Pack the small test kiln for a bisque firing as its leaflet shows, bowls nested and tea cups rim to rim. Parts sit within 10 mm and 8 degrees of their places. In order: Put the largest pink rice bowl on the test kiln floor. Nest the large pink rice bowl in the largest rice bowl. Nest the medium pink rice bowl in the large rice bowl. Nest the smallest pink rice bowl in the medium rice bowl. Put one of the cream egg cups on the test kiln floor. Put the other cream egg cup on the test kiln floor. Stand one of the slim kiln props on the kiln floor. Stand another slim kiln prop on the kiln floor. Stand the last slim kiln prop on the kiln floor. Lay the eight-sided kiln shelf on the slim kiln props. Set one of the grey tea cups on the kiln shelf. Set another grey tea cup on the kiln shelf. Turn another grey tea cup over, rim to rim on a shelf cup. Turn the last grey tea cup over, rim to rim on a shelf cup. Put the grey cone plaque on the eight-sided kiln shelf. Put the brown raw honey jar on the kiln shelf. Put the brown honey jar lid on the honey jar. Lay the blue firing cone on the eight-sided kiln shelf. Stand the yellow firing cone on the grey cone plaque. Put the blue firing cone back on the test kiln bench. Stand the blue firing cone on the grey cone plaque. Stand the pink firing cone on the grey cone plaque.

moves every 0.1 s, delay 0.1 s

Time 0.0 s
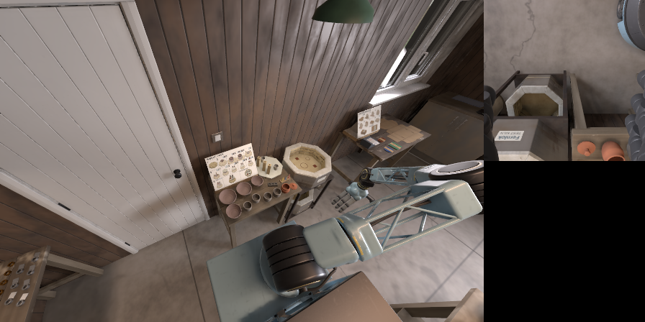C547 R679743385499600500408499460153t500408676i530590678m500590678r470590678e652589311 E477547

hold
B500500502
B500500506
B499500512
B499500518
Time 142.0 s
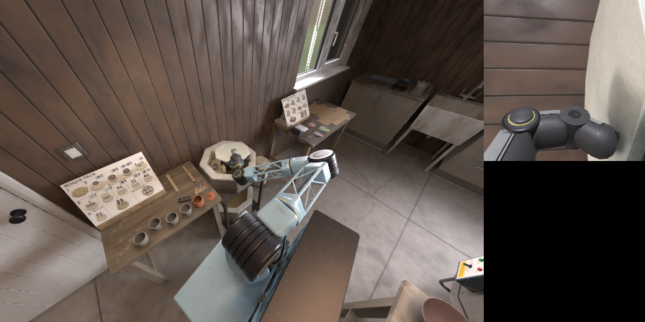C546 R486705472479512597502599488015t500527619i530565678m500565678r470565678e597638378 E448546

R499497501503496501500
R498497502502492500500
R499497504502489500500e505475498
R500497504502488500500e500468502
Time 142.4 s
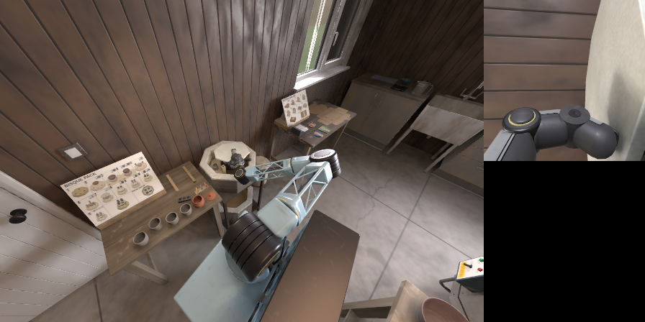C546 R485705472472512595503599488015t500527619i530565678m500565678r470565678e598637377 E448546

R499497505503487500500e503473499
R499497504502488500500e503477498
R500496505502488500500e501478499
R499497505502488500500e504486496
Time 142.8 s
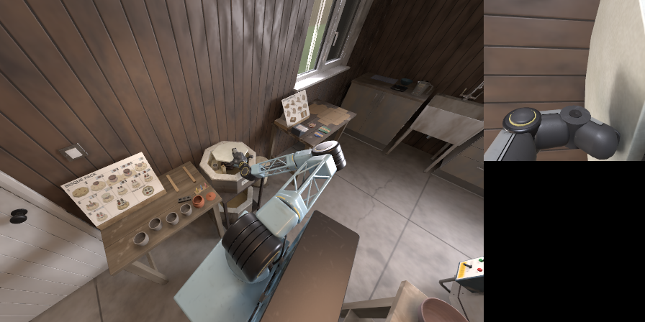C546 R484705475457512589505599489015t500527619i530565678m500565678r470565678e597626377 E448546

R499497505503487500500e508497492
R500496505503488500500e512504489
R500496504502489501500e513508488
R500497504502491501500e512510489
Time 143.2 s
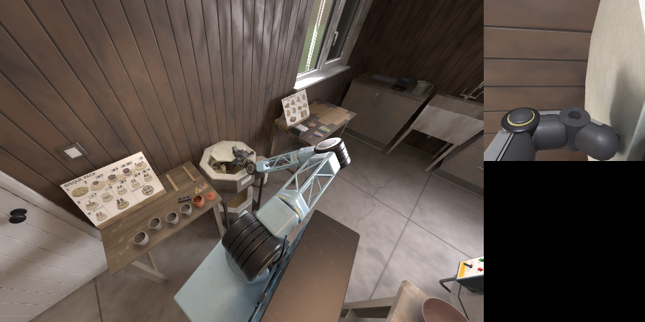C546 R483705477442513580508599490015t500527618i530566678m500565678r470565678e599621376 E448546

R501498502502494501500
Re505505495
Re503504497
Re503504497
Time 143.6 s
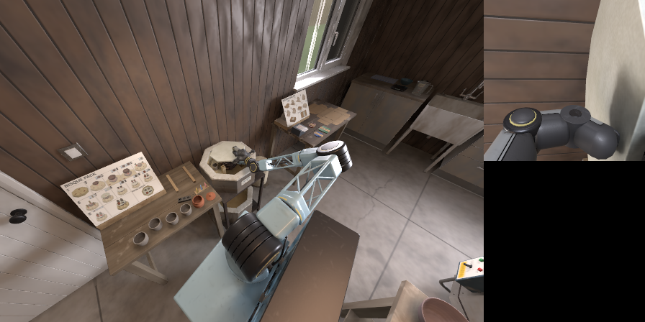C546 R483705477436513576509599490015t500527619i530566678m500565678r470565678e601622374 E448546

Re503504497
Re503504497
Re503504497
R500496499
Re503504496
Re503504497
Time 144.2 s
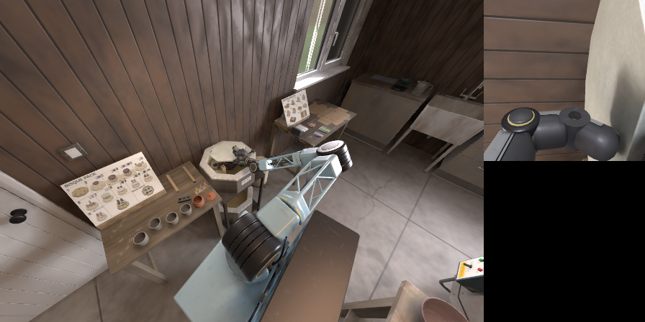C546 R483705477436513576509599490015t500527617i530566678m500565678r470565678e601622374 E448546

R500497499502500502500
Re503505497
Re503504497
Re503504497
R499503499e503509498
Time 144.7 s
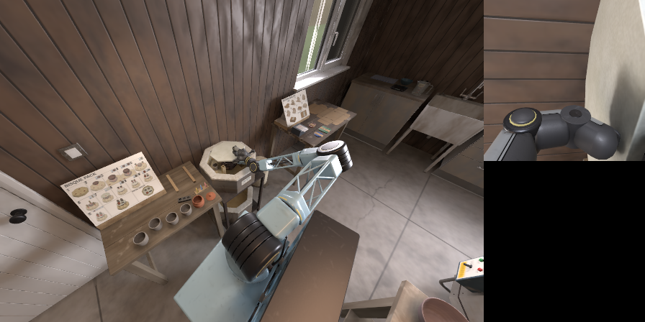C546 R484705477436513576508599490015t500527618i530566678m500565678r470565678e601622374 E448546

R499513499
R499520499e501524501
R500520499
R500517498e501521499
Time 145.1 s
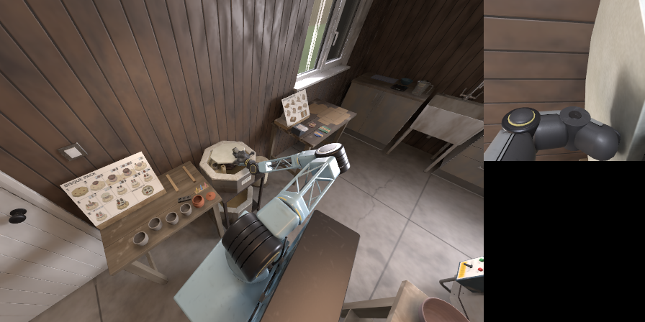C546 R483710477436513576508599490015t500527618i530566678m500565678r470565678e601626374 E448546

R501515498501500501500e501515499
R501513498501500500500e501511499
R501513497501500500500e501510499
R502513497500500500500e502509498
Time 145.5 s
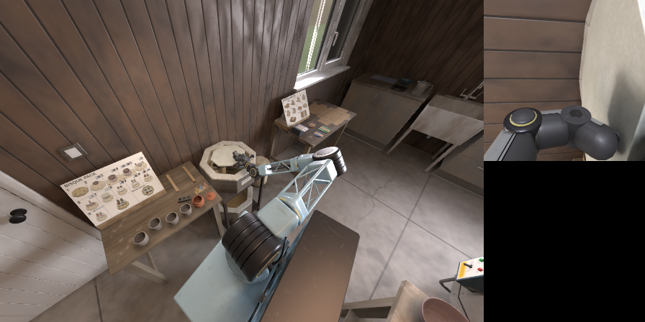C546 R483718477436514576509599490013t500527618i530563678m500563678r470562678e600632375 E448546

R503514497499500499500e502507498
R503514497t500501500i500491500m500491500r500491500e501505499
R502512496499500499500t500501499i500493500e500502500
R502512497498500498500e500500500
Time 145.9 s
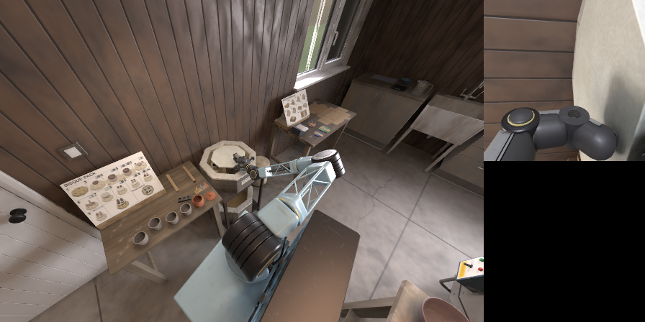C546 R484723476436514576509599490008t500526618i530558678m500557678r470557678e600636375 E448546

R502511497t500503499e500500500
R502508498498500498500t500504500i500496500m500496500r500496500e500499500
R501504498497500498500t500506501i500496500m500496500r500496500e500494501
Rt500503504i500496500m500496500r500496500e500493501
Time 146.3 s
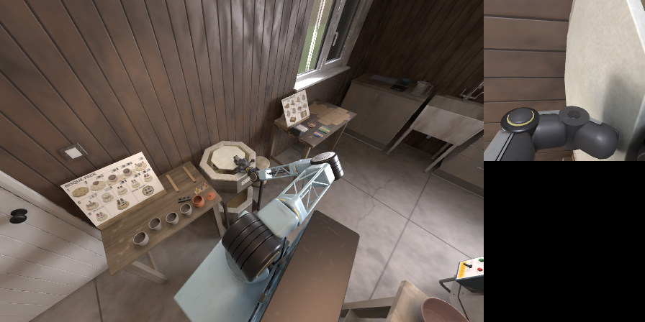C546 R485728475436516576510599488004t500527620i530554678m500554678r470554678e600639375 E448546

R500501499499500499500t500501499i500496500m500495500r500495500
Rt500499497i500495500
Rt500491519i500513499m500513499r500513499
Ri500512500m500512500r500512500
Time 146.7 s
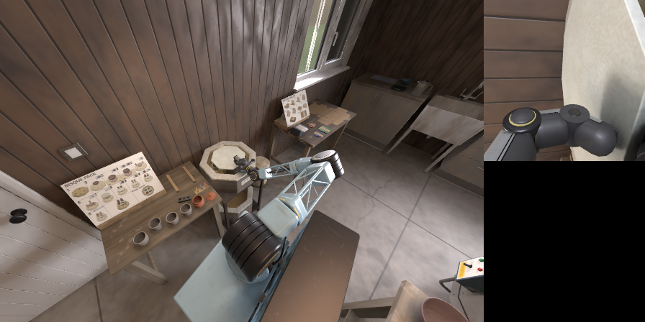C546 R485728475437518575512598486003t500527621i530553678m500552678r470552678e600637375 E448546

Rt500491519i500514499m500514499r500514499
R500501500500500500500t500487519i500514498m500514498r500514498
Rt500485518i500514498m500514498r500514498
Rt500484518i500512498m500512498r500513498
